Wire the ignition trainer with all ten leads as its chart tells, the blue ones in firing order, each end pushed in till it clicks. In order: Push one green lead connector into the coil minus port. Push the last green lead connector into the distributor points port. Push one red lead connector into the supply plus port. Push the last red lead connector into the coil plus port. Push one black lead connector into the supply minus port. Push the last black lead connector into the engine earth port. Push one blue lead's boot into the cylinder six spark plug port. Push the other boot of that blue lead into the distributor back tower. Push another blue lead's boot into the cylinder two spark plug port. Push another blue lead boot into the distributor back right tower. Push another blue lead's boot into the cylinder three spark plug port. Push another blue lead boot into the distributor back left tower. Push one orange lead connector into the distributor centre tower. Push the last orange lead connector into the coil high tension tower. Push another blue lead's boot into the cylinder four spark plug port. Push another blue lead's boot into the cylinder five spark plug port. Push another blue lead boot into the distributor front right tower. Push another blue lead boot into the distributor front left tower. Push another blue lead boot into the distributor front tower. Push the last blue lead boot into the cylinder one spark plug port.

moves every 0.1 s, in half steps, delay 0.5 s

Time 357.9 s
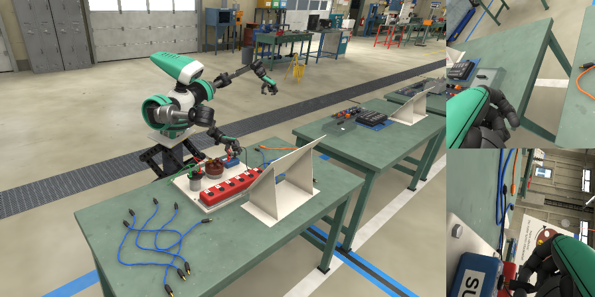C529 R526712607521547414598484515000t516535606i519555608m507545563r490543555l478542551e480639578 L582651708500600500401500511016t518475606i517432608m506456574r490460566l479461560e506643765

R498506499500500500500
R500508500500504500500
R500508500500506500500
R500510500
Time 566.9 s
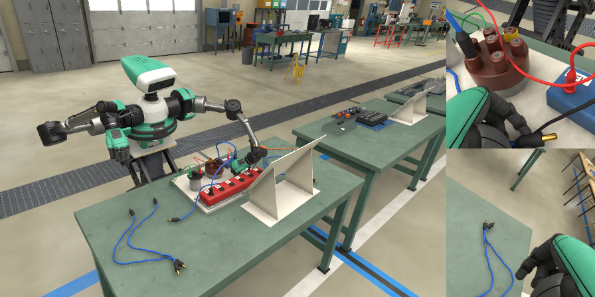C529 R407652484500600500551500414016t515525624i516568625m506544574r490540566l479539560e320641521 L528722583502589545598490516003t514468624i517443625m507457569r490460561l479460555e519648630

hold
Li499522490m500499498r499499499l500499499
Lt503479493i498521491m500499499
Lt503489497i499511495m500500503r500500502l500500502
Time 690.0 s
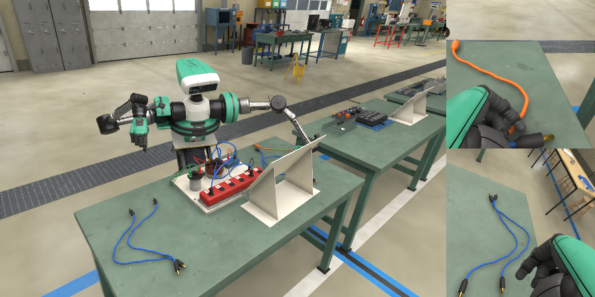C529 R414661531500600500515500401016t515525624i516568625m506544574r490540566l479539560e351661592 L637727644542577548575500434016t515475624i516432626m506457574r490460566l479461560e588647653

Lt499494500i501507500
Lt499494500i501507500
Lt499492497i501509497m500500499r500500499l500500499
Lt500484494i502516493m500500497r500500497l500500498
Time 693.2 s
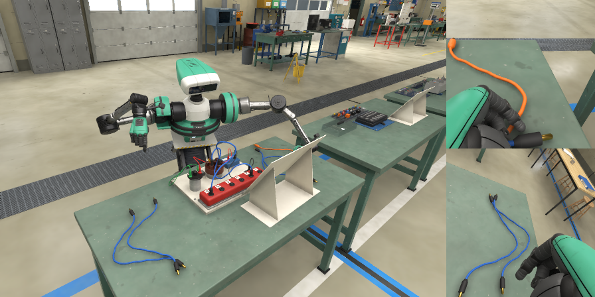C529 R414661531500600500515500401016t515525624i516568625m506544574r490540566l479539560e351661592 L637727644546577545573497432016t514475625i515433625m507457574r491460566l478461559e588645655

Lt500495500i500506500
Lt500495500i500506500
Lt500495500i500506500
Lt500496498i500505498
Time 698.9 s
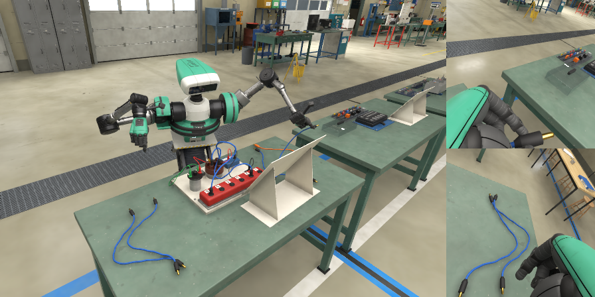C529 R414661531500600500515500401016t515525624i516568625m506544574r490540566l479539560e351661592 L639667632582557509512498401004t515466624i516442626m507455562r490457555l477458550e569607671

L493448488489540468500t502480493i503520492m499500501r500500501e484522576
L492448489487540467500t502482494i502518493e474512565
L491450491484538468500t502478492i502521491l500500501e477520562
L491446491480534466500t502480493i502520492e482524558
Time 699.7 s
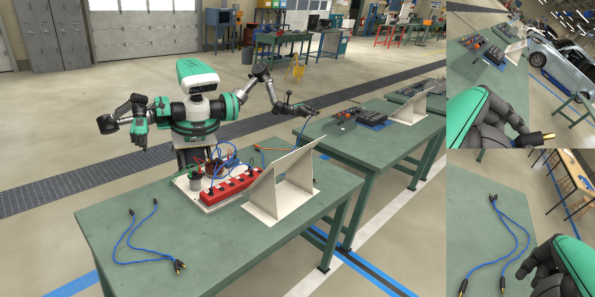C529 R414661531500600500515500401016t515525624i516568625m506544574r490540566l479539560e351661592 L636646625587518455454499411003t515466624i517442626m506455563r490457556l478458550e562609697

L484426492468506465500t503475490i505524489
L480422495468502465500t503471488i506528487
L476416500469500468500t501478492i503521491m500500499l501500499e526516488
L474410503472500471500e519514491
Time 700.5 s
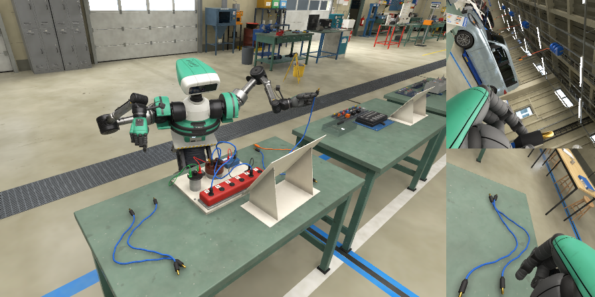C529 R414661531500600500515500401016t515525624i516568625m506544574r490540566l479539560e351660592 L629613620563452439431501428003t516466624i516442625m506455563r490457556l478458551e563617706

L488440507t503475490i502525488
L495462502t505471488i503528486
L499480502t507468485i501531483
Lt509465483i506533482
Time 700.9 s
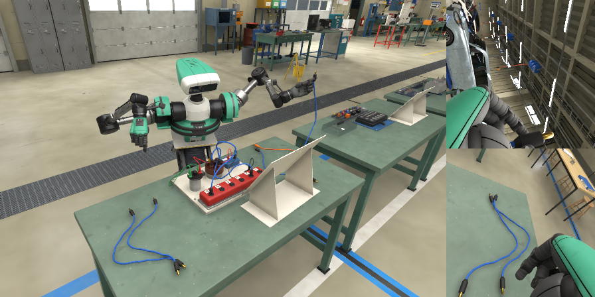C529 R414661531500600500515500401016t515525624i516568625m506544574r490540566l479539560e351660592 L622592622555434448431501427003t515466624i518442626m506455562r490457555l478458550e562617707

Lt509463481i507534480
hold
hold
hold
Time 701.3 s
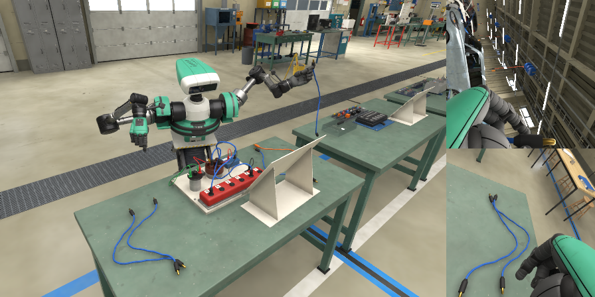C529 R414661531500600500515500401016t515525624i516568625m506544574r490540566l479539560e351660592 L620581624554433449431500427003t512466624i516442625m506455563r490457555l478458551e560616708

hold
hold
hold
hold
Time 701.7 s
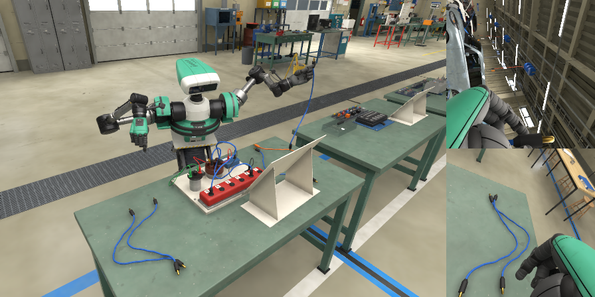C529 R414661531500600500515500401016t515525624i516568625m506544574r490540566l479539560e351660592 L620581624554433449431500427002t513465624i516442625m506455563r490457555l478458551e560616708

hold
Lt510464481
hold
hold
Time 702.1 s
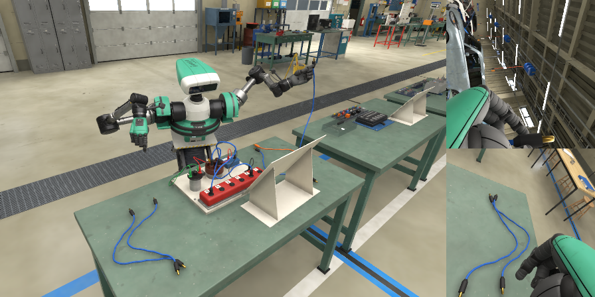C529 R414661531500600500515500401016t515525624i516568625m506544574r490540566l479539560e351660592 L620581624554433449431500427002t513465624i516442625m506455563r490457555l478458551e560616708

hold
hold
hold
Lt502464482
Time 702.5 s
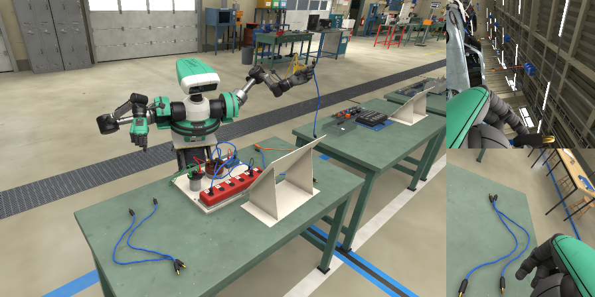C529 R414661531500600500515500401016t515525624i516568625m506544574r490540566l479539560e351660592 L620581624554433449431500427002t514465624i516442625m506455563r490457555l478458551e560616708

hold
hold
Lt499464482
hold
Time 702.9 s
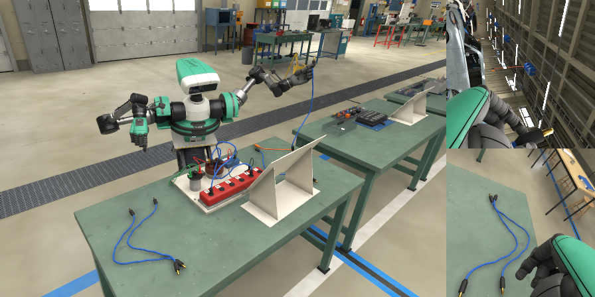C529 R414661531500600500515500401016t515525624i516568625m506544574r490540566l479539560e351660592 L620581624554433449431500427002t520465624i516442625m506455563r490457555l478458551e560616708

hold
hold
Lt499465482
hold
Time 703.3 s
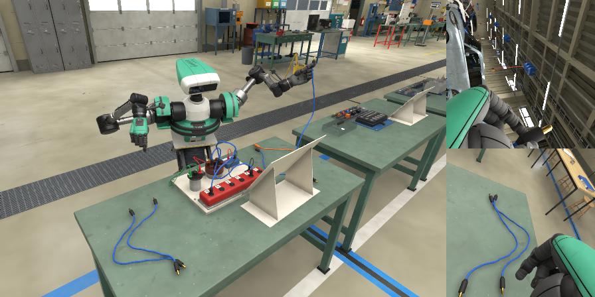C529 R414661531500600500515500401016t515525624i516568625m506544574r490540566l479539560e351660592 L620581624554433449431500427002t521465624i516442625m506455563r490457555l478458551e560616708

hold
hold
Lt498465482i507535480
hold
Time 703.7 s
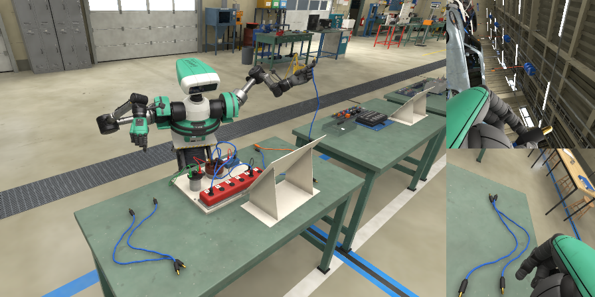C529 R414661531500600500515500401016t515525624i516568625m506544574r490540566l479539560e351660592 L620581624554433449431500427002t520465624i516442625m506455563r490457555l478458551e560616708

hold
hold
hold
hold
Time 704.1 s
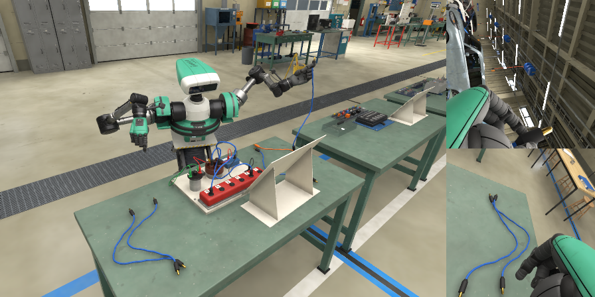C529 R414661531500600500515500401016t515525624i516568625m506544574r490540566l479539560e351660592 L620581624554433449431500427002t519465624i516442625m506455563r490457555l478458551e560616708

hold
Lt510466483i506536479
hold
Lt515466484i506535480
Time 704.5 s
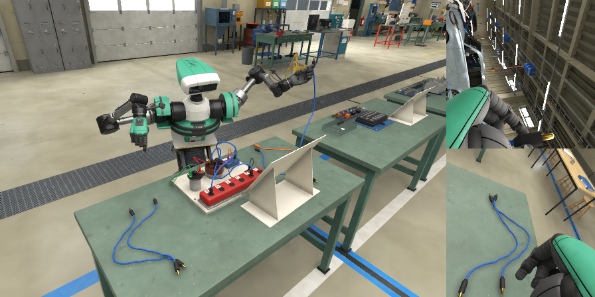C529 R414661531500600500515500401016t515525624i516568625m506544574r490540566l479539560e351660592 L620581624554433449431500427002t512465624i516442625m506455563r490457555l478458551e560616708

hold
Lt516466483
hold
hold
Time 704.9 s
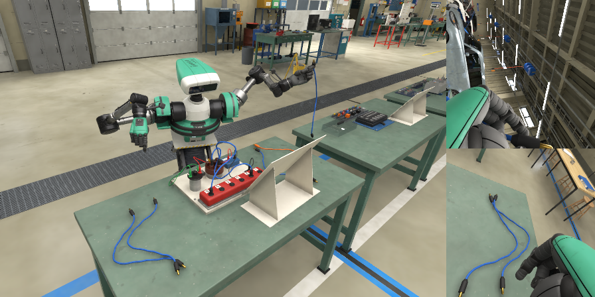C529 R414661531500600500515500401016t515525624i516568625m506544574r490540566l479539560e351660592 L620581624554433449431500427000t506464622i517443625m506455563r490457555l478458551e560616708

Lt515465482i506534480
hold
hold
hold
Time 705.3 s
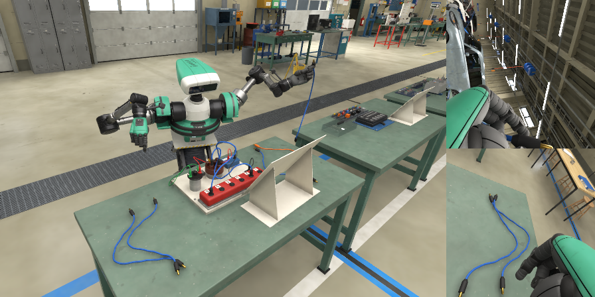C529 R414661531500600500515500401016t515525624i516568625m506544574r490540566l479539560e351660592 L620581624554433449431500427001t508464623i517443625m506455563r490457555l478458551e560616708

hold
hold
hold
hold
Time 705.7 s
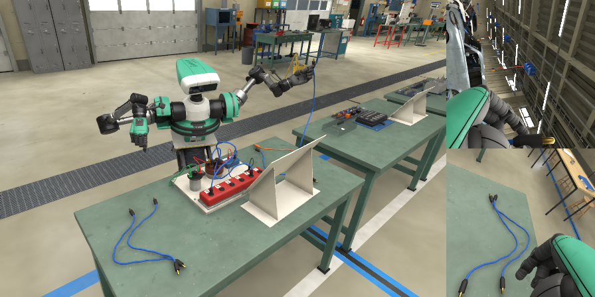C529 R414661531500600500515500401016t515525624i516568625m506544574r490540566l479539560e351660592 L620581624554433449431500427003t515466624i517442625m506455563r490457555l478458551e560616708

Lt501463482i507534481
hold
hold
hold
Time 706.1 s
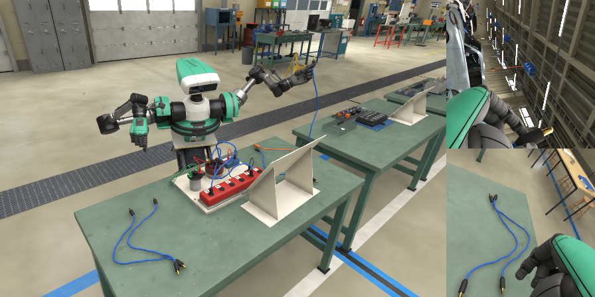C529 R414661531500600500515500401016t515525624i516568625m506544574r490540566l479539560e351660592 L620581624554433449431500427003t520466624i516442625m506455563r490457555l478458551e560616708

hold
Lt499464481i507535480
hold
hold
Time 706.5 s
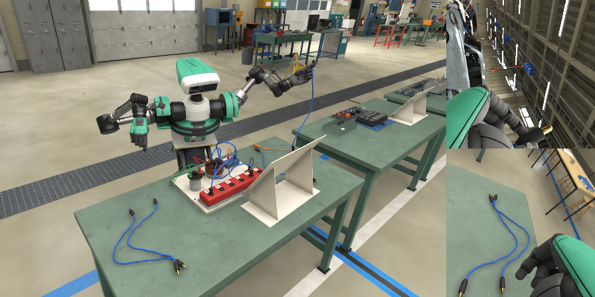C529 R414661531500600500515500401016t515525624i516568625m506544574r490540566l479539560e351660592 L620581624554433449431500427002t521466624i516442625m506455563r490457555l478458551e560616708

hold
hold
hold
hold
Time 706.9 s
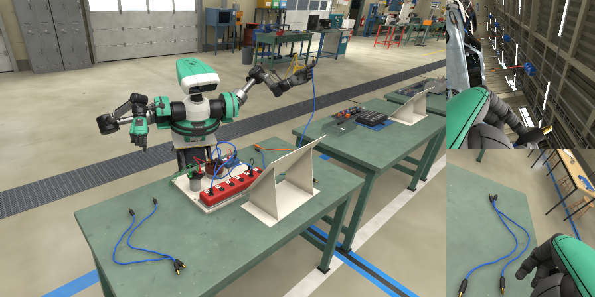C529 R414661531500600500515500401016t515525624i516568625m506544574r490540566l479539560e351660592 L620581624554433449431500427002t520466624i516442625m506455563r490457555l478458551e560616708

hold
hold
Lt501464482
hold
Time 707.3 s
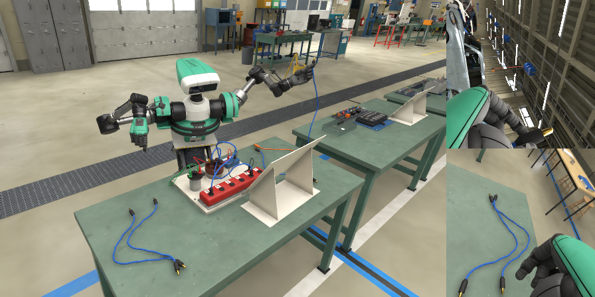C529 R414661531500600500515500401016t515525624i516568625m506544574r490540566l479539560e351660592 L620581624554433449431500427002t518466624i516442626m506455563r490457555l478458551e560616708

hold
hold
hold
hold
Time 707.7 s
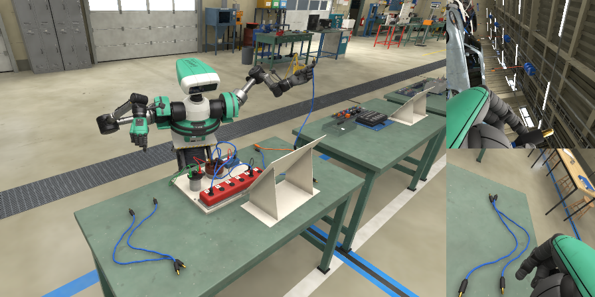C529 R414661531500600500515500401016t515525624i516568625m506544574r490540566l479539560e351660592 L620581624554433449431500427002t517466624i516442626m506455563r490457555l478458551e560616708

hold
hold
hold
Lt510465483
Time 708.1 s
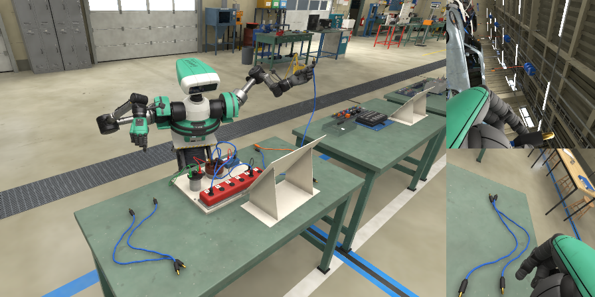C529 R414661531500600500515500401016t515525624i516568625m506544574r490540566l479539560e351660592 L620581624554433449431500427002t514465624i516442626m506455563r490457555l478458551e560616708

hold
Lt513465483
hold
hold
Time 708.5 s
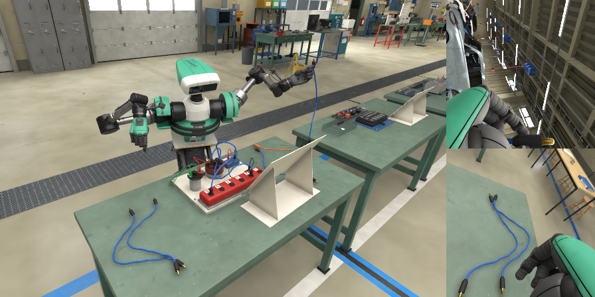C529 R414661531500600500515500401016t515525624i516568625m506544574r490540566l479539560e351660592 L620581624554433449431500427002t510465623i517442626m506455563r490457555l478458551e560616708

hold
Lt513465482
hold
hold
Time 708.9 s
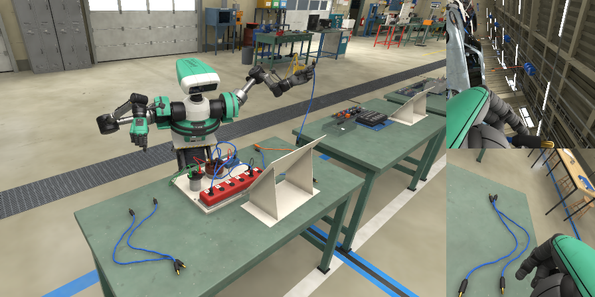C529 R414661531500600500515500401016t515525624i516568625m506544574r490540566l479539560e351660592 L620581624554433449431500427001t509465623i517442626m506455563r490457555l478458551e560616708

hold
hold
hold
L496504500483500518500t506467484i506532483
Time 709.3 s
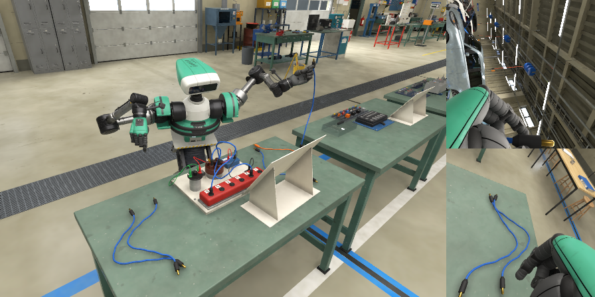C529 R414661531500600500515500401016t515525624i516568625m506544574r490540566l479539560e351660592 L620581624554433449431500427002t511465624i517442626m506455563r490457555l478458551e560616708

L493508501466502535500t504469486i505529485
L491510500465502537500t503471487i505528486e543526474
L492512503471504528500t501472488i505526487
L490516506475506526500t501473489i505526488
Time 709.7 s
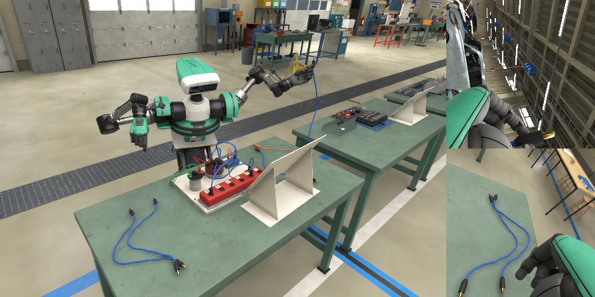C529 R414661531500600500515500401016t515525624i516568625m506544574r490540566l479539560e351660592 L620581624554433449431500427003t517466624i516442626m506455563r490457555l478458551e560616708

L486520511476506526500t500477491i504523490
L481530513475510530500t501475490i505525489e504508502
L477538511473514534500t501475490e489500515
L471544511474516536500t501475490i505524489e488506521
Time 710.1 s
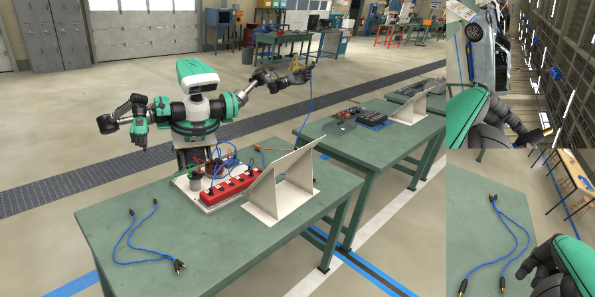C529 R414661531500600500515500401016t515525624i516568625m506544574r490540566l479539560e351660592 L619582624566436460433474430003t519466624i516442625m506455563r490457555l478458551e566619704

L468548511475520539500t500475490e490516526
L469552510476524537500e492526532
L468552507478524536500e502540528
L467554500482526538500e515552520
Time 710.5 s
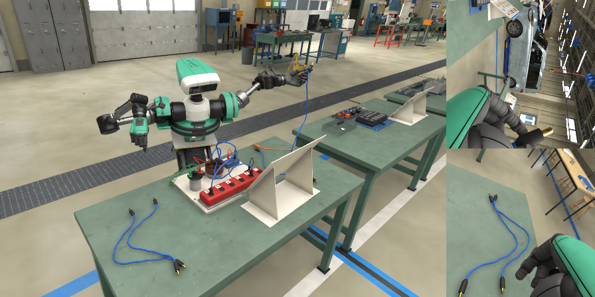C529 R414661531500600500515500401016t515525624i516568625m506544574r490540566l479539560e351661592 L616589626578446468438445444003t518466624i516442626m506455563r490457555l478458551e568623704

L468554494485530537500e516556517
L465552490486532535500
L464552487488532534500
L464552483491532533500
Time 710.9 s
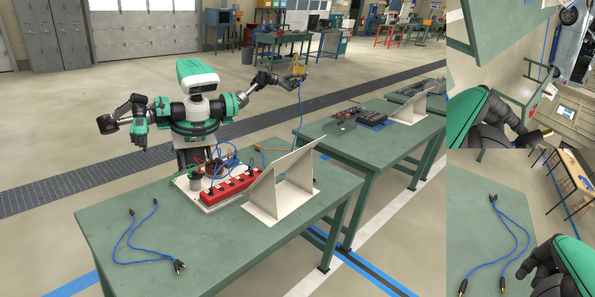C529 R414661531501600500515500401016t515525624i516568625m506544574r490540566l479539560e351661592 L609600628585462464450421465003t516466624i516442626m506455563r490457555l478458551e567628710

L466550479491534533500
L465550475491536533500
L466548473494536532500e501546507
L468548469496536531500e504542502
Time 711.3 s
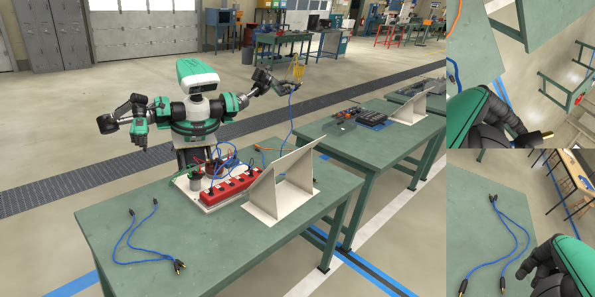C529 R414661531500600500515500401016t515525624i516568625m506544574r490540566l479539560e351660592 L602613626583479449467407485003t515466624i516441626m506455563r490457555l478458551e570640714

L468546465498538532500
L467544462498538532500
L467544462499538530500
L468544460501538531500
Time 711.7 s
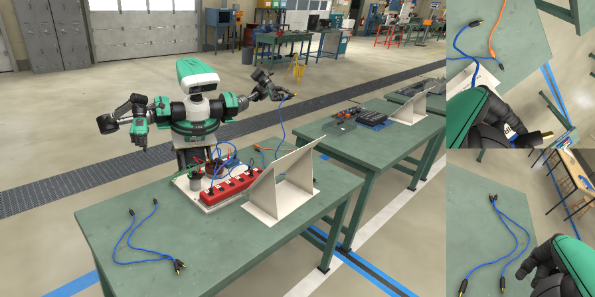C529 R414661531500600500515500401016t515525624i516568625m506544574r490540566l479539560e351660592 L593625620571494430489401498003t515466624i516441626m506455563r490457555l478458551e569650717

L470540460502536529500
L481524474500522518500t503480492i504521491
L494508490t502482494i503519493
Lt502484495i503517494
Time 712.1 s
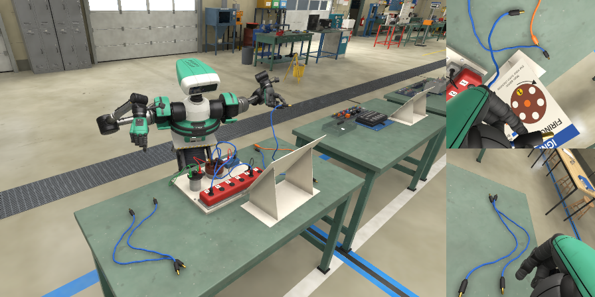C529 R414661531500600500515500401016t515525624i516568625m506544574r490540566l479539560e351661592 L585635611549506413512401501003t515466624i516441626m506455563r490457555l478458551e570656717

Lt502489497i502512496
hold
L500502500501502503500
L490514484501512512500
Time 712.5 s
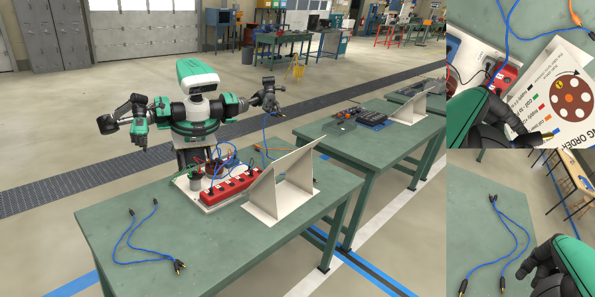C529 R414661531500600500515500401016t515525624i516568625m506544574r490540566l479539560e351661592 L579642604529512405528404496003t515466624i516441626m506455563r490457555l478458551e571658715

L475530464502526523500
L468540452505534531500
L464542450506534534500
L462542449508532535500t503488497
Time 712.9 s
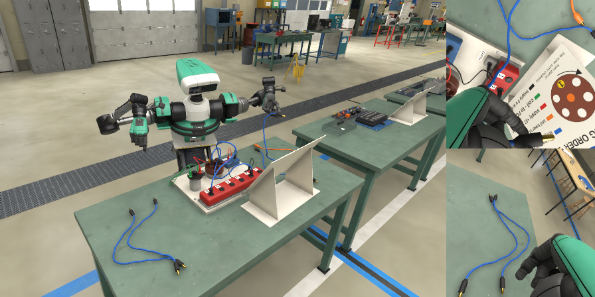C529 R414661531500600500515500401016t515525624i516568625m506544574r490540566l479539560e351661592 L579642604529512405528404496004t514467624i516441626m506455563r490457555l478458551e571658715

L463542447510530536500
L459542445513524537500
L456542444516518536500
L454540443520510538500
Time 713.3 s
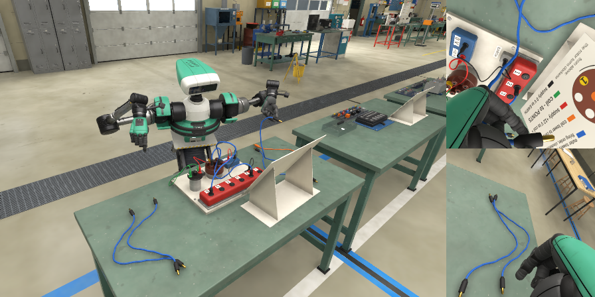C529 R414661531500600500515500401016t515525624i516568625m506544574r490540566l479539560e351661592 L573649596508518402543411487004t514467624i516441626m506455563r490457555l478458551e576657710

L452538442522500537500
L452536447523488535500t502486496i502514495
L453534449524478533500t502484495i502516494
L454530452524470529500t503481494i503519493
